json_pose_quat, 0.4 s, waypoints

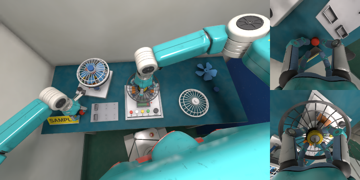R 396 -8 129, 0 0 -100, -89 46 0, 54, tips 0 -34 123, 34 0 123, 0 34 123, -34 0 123. L 395 348 48, 0 1 -100, -23 -97 -1, 39, tips 0 26 123, 26 0 123, 0 -26 123, -27 0 123. Base. Camera 168 91 694, 37 -9 -93, -29 -96 -2
{"right": {"position": [0.396, -0.008, 0.129], "rotation": [0.002, 0.518, -0.855, -0.001], "gripper": 0.054, "thumb": [0.000, -0.034, 0.123], "index": [0.034, 0.000, 0.123], "middle": [0.000, 0.034, 0.123], "ring": [-0.034, 0.000, 0.123]}, "left": {"position": [0.395, 0.348, 0.048], "rotation": [0.004, -0.993, 0.117, -0.002], "gripper": 0.039, "thumb": [0.000, 0.026, 0.123], "index": [0.026, 0.000, 0.123], "middle": [0.000, -0.026, 0.123], "ring": [-0.027, 0.000, 0.123]}, "base": [0.000, 0.000, 0.000]}

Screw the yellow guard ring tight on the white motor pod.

{"right": {"position": [0.396, -0.007, 0.130], "rotation": [0.000, 0.841, -0.542, -0.004], "thumb": [0.000, -0.033, 0.123], "index": [0.033, 0.000, 0.123], "middle": [0.000, 0.033, 0.124]}, "left": {"gripper": 0.040, "thumb": [0.000, 0.027, 0.123], "index": [0.027, 0.000, 0.123]}, "base": [0.000, 0.000, 0.001]}
